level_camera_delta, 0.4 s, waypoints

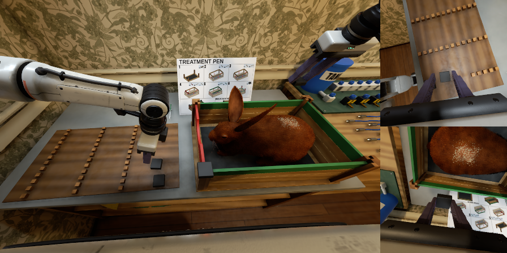R 417 253 452, -3 93 37, -100 -1 -6, 43. L -155 429 230, -30 96 1, 3 0 100, 51. Base. Head -3 50. Camera 1340, 0 77 64, 100 0 0

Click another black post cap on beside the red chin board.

R602556527500501499490 L511539501500500500500 B500500500 E500499
